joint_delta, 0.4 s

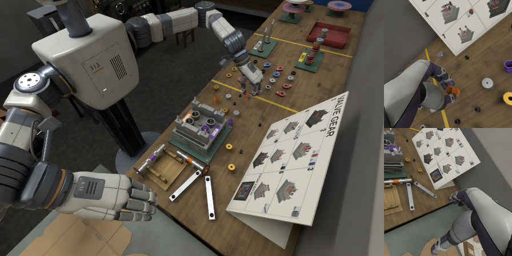R joints 76 53 -38 95 86 -94 -4, 563 -284 252, 0 0 -100, 76 65 0, 96, tips 15 -12 123, 21 106 124, 4 106 125, -13 107 122, -28 104 102. L joints 83 70 -81 109 64 -64 44, 569 341 82, 0 0 -100, -100 0 0, 14, tips 15 -33 125, 24 -62 125, 6 -63 125, -10 -40 60, -21 -40 55. Torso joints 625. Camera 766 -271 657, -40 44 -80, 80 60 -6

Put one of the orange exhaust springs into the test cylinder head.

R501499500499500499500500t500500500i500500500r500500500l500500500 L600438525578542350596486t501493498i500503499m500503499r499499499l500500500 T499
